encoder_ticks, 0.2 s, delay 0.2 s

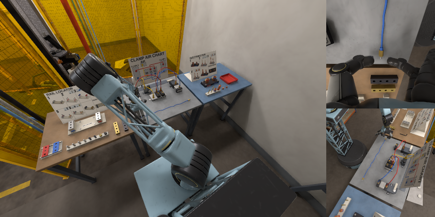R joints -32 54 -36 107 51 39 148, 686 53 60, -3 1 -100, -100 8 3, 32, tips 0 -29 158, 30 124 158, 0 27 160, -30 122 160. Torso joints 633. Camera 7 166 929, 56 -31 -77, -49 -87 0
1683,2665,1634,3263,2631,2496,3735,32,0,-29,158,30,124,158,0,27,160,-30,122,160,633

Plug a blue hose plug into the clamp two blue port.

1693,2694,1659,3261,2653,2461,3717,32,0,-29,158,30,124,158,0,27,160,-30,126,156,633
